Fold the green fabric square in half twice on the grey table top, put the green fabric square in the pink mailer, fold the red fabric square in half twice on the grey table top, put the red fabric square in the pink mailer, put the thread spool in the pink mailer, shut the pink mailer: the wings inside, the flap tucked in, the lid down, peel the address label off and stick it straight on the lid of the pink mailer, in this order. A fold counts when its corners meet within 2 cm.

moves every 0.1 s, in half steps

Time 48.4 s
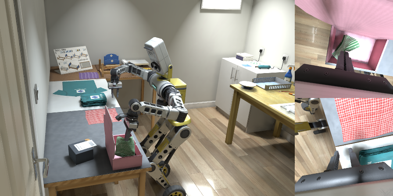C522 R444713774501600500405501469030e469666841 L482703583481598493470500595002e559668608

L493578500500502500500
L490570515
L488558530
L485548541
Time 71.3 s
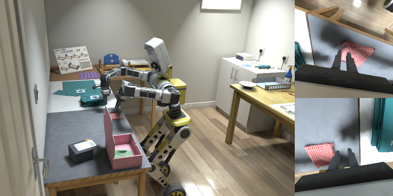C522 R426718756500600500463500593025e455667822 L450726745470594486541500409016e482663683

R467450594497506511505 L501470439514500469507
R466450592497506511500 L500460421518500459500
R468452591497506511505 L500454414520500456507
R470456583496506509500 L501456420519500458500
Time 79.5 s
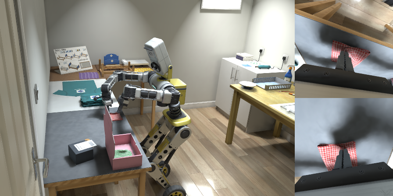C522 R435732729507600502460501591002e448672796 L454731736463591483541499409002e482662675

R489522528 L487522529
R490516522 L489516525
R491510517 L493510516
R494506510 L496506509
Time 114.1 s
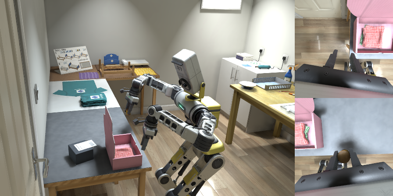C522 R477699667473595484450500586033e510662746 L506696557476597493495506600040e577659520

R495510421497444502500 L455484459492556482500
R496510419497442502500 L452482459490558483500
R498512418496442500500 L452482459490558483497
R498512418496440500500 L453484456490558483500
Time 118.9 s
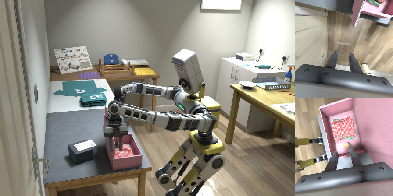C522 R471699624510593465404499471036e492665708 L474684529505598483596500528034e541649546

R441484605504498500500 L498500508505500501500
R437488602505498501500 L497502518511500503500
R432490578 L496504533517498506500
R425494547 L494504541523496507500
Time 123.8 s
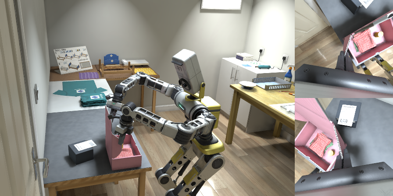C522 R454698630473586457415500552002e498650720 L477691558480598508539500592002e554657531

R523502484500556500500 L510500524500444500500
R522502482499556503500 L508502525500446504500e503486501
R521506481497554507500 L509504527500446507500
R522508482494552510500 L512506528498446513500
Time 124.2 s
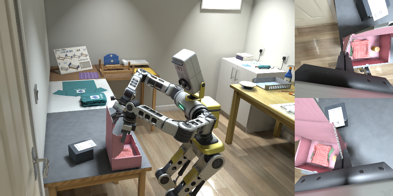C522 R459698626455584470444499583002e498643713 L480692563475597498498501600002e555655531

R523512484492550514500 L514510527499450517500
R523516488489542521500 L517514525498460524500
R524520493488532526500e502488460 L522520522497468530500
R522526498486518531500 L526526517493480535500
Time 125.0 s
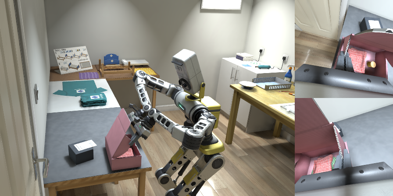C522 R468706625418553476474502596002e496644699 L489700571439576479465498594002e565661524

R508518505497498514500 L511516503494502513500
R504512502499500505500
L500504500500500500500
hold
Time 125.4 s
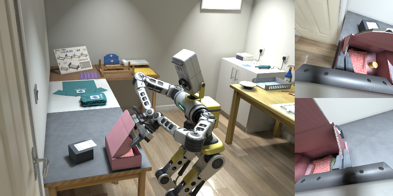C522 R470708625414543474472502596002e495646697 L491703571431569477467498594002e567663523

hold
hold
hold
L500500500499500498514
hold
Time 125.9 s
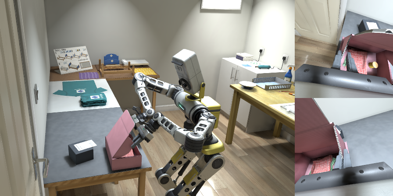C522 R470708625413543474472502596002e495646697 L491703571431569477467498594016e567663523

hold
hold
L505506504502500496500
L516514507505500488500
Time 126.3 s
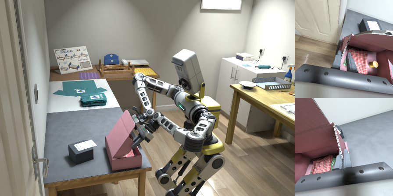C522 R470708625413543474472502596002e495646696 L492704572433571478467498594016e567663523

L530526508508496479500e500494500
R498504501 L544536504511488472500e500494500
L549532492510482473500
L540516477506478478500
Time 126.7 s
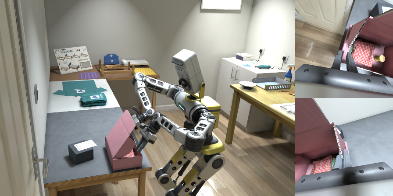C522 R470708625413543474472502596002e495646697 L500710572447582478459498591016e567663523

L520492467498494480503
L496466470486526480500
L478448471481556479506
L470438473478574478500
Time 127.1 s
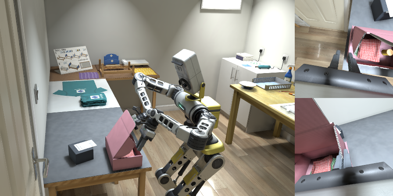C522 R470708625414543474472502596002e495646697 L500704565457588478475511596025e570660522

L467436475477582477508
L467436475477584477500
L466436474477586477509e488468512
L468434473475586478500e480466517
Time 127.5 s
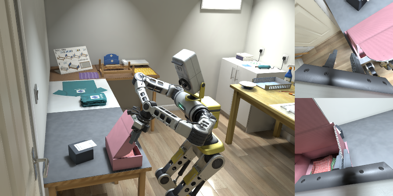C522 R470708625414543474472502596002e495646697 L493690560463592489538526588042e570654523

L469434474475584478508
L470436476477582477500
L469446491482574478508
L468460517488558477500
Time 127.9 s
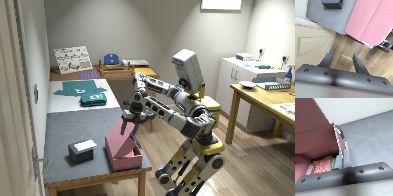C522 R470708625413543474472502596002e496646697 L486675556476597494588525541058e561648529

L468480547495536475504
L467496578502516476500
L469504593506504475500
L468506596509500476500e434474585
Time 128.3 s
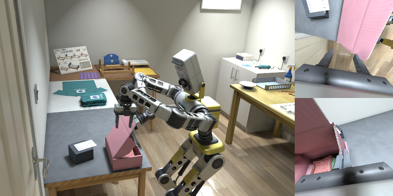C522 R470708625413543474472502596002e496646697 L480674570492600497595509530062e545644543

L474506581507500480500e451478578
L482504555503500486500
L490504529
L494500510502500499500
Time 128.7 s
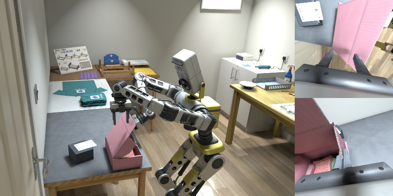C522 R470708625414543474472502596002e496646697 L475675584503600501595497530062e537641557

hold
hold
L500502500
L503502501
L508504502
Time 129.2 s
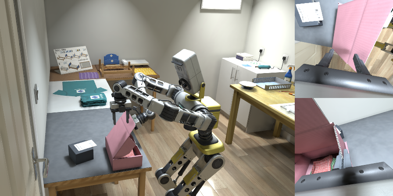C522 R470708625414543474472502596002e495646697 L475675584503600501595497530062e537641556

L514510503
L522518506
L526524508
L526530508
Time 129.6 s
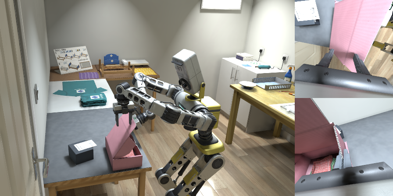C522 R470708625413543474472502596002e495646697 L480678585503600501595497530061e540642552

L523536507
L520542507
L514546503498500501500
L505546501498500504500
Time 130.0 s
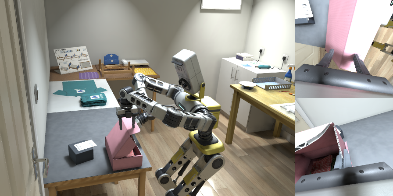C522 R470709625413542474472502596002e495647696 L484685586502600501595497530061e541645547

L496546498496500509500
L488544495495500515500
L486538497495500515480
L488528495497500514500
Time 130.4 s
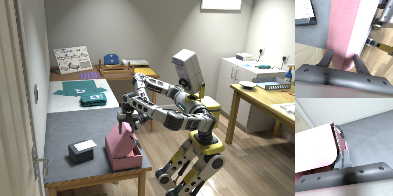C522 R470709625413543474472502596002e495647697 L483692586494600498595506531053e543648544

L491516496497500511500
hold
L496510498498500501500
hold
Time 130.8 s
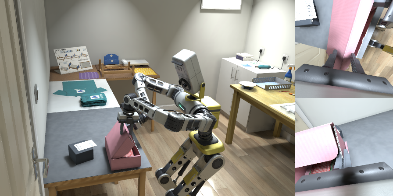C522 R469708625413543475473501596002e495647696 L482693586489599497595511530042e544648543

hold
hold
hold
R502502499499498498511
hold
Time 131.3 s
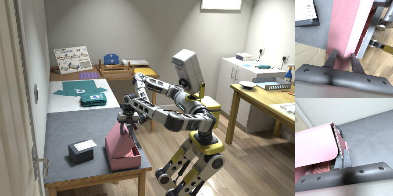C522 R469709625413543475473502596008e495647696 L482693586489599497595511530042e543648543

hold
hold
R504500500
R510500501501500497500
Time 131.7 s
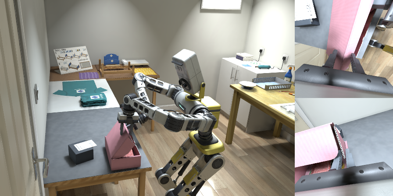C522 R470709625414544474473502596013e495647697 L482693586490599497595511530042e543649543

R521500508501500495500e504488500
R533500516502504492500
R535504531503512489500 L499508498498500504500
R525506550503526489500 L502510499496500509500
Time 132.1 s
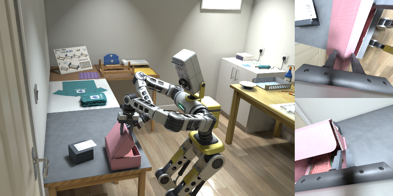C522 R476709629415549478476502597013e496645697 L482694586489599497595512530042e544649543

R508504568504532484500 L507518500493498516500
R487496575506532478500e507488554 L515526502491498524500
R465484579508522467500e517478592 L522532506491500531497
R449470570510504454500e530480622 L523536507488500535496
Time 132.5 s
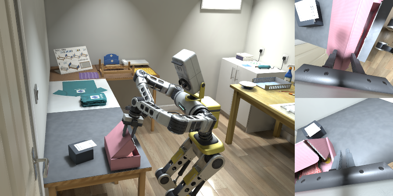C522 R474708645423563498498500600013e498643709 L485698587472595491591530529041e548649538

R438460565510490446504e539488621 L522540506488500535490
R439456557508486447500 L517538506489500532500
R463472531504490467500 L511524503494500517508
R489492509
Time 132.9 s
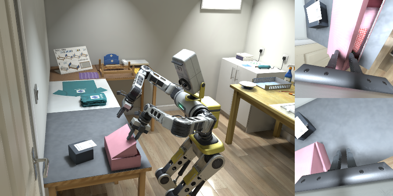C522 R463700656449586497490497599017e504642728 L489705588451586484582551526035e552651534

hold
hold
R500500500500500500500 L500500500500500500500
hold
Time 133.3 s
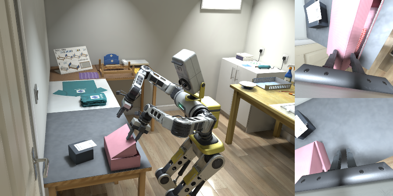C522 R463700656449586497489497599017e504642728 L489705588451586484582551526042e552651534

R498500501499500498509 L500502500498500501490
R491494508500498493500 L500506500499500505490
R481486518502496485500 L503514501497500511500
R462472534507490468500 L504526502494500517494
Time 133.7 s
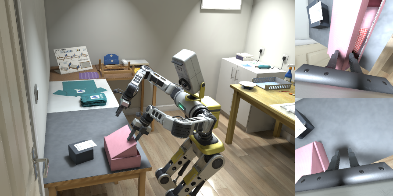C522 R460697659457590497487497599026e505642729 L489707588446582483578557525033e552652534

R447460548508486455500 L505532501493500523508
R446456551506486452500 L505528501493502520500
R450458548506486455500 L503520501497500514500
R461464540504488463500 L503512501499500503500
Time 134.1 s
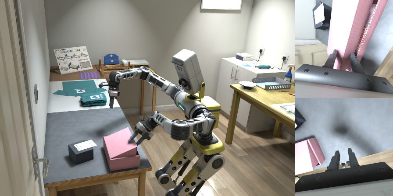C522 R448688670491600499476499597026e502642725 L490711588436574480570567522042e551656534

R472476528504492475500 L503506501504500491500
R483486515502496487500 L505504501508500474500
R491496505502498496500 L508504502513500460509
L511504503515500451500
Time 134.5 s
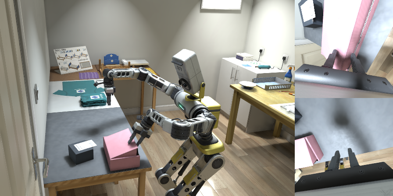C522 R446685673501600500472500596026e500643718 L492712589454587485583549526051e551655534

L512504505516500449515
R500500500 L513506506516502449500
L513510506517502450505
L512518505513500460500e482510513
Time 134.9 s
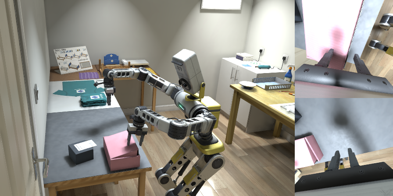C522 R446685673500600500472500596026e500643718 L494713590485599495594516529064e548655536

L509526504510500471500e484510512
L508528502506500483500
L505526501502500492500
L503520501
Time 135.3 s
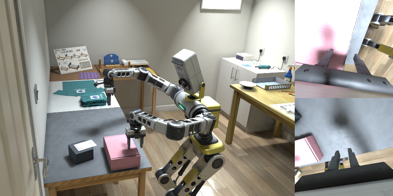C522 R446685673500600500472500596026e500643718 L496718590500600500596500530064e545658538

L500512500
L500502500500500500503
L499492498500500500503
L498474492
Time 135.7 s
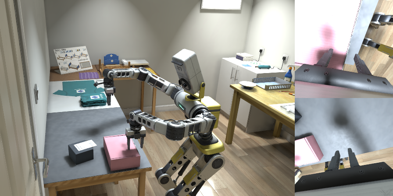C522 R446685673500600500472500596026e500643718 L496718590500600500596500529067e545658538

L496460486500500500497
L490458464
L485464439500500500490
L481468421
